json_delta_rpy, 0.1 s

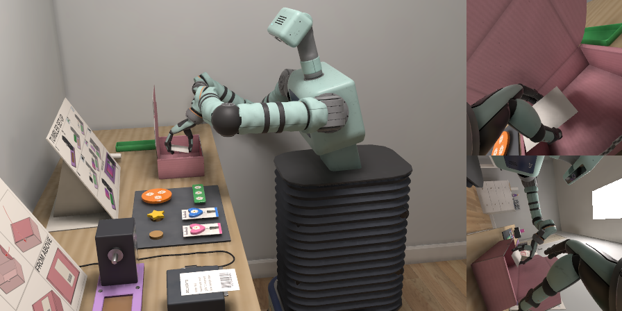R 487 -247 146, 50 62 -60, -20 76 62, 81, tips 13 -10 103, 18 89 104, 3 90 105. L 545 -9 73, 0 1 -100, -100 -2 0, 46, tips 13 -9 105, 18 -69 105, 3 -67 105. Base. Camera 563 1688 690, -11 -93 -36, -99 13 -3

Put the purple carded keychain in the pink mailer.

{"left": {"position": {"x": -0.5, "y": 0.2, "z": -13.1}, "grip": 0.27, "index": {"index_x": -0.2, "index_y": 1.0, "index_z": 0.0}}}
